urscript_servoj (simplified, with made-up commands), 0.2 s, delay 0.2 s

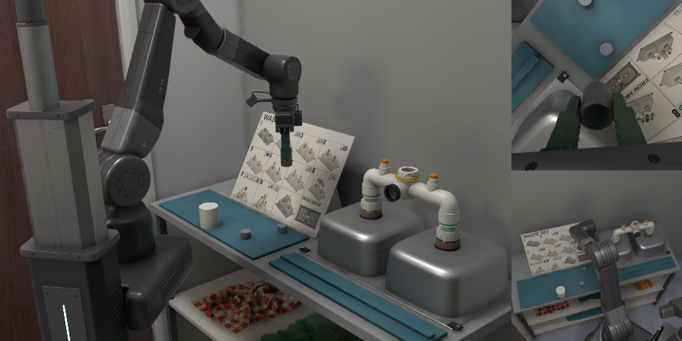R joints 31 34 85 0 61 49, 450 -308 251, 0 1 -100, 99 17 0, 29. Torso joints 470. Base. Camera -1185 -648 781, 91 24 -33, 24 -97 -5
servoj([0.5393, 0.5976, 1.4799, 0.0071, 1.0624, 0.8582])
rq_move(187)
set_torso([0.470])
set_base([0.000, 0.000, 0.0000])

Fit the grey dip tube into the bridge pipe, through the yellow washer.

servoj([0.7482, 0.6324, 1.3113, -0.0039, 1.1985, 0.5875])
rq_move(211)
